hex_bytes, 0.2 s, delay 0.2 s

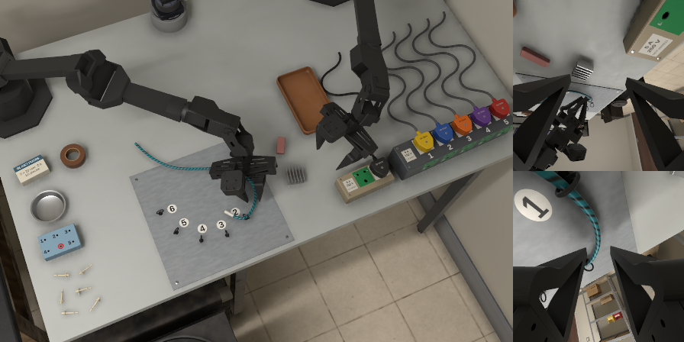R 52 1327 542, 26 85 -46, 95 -31 -3, 28. L 226 1269 626, -37 87 -32, 62 -3 -79, 66. Camera 1359, 4 91 42, 100 -5 0

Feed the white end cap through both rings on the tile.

85A7F68208038707A582280080080080080080000E
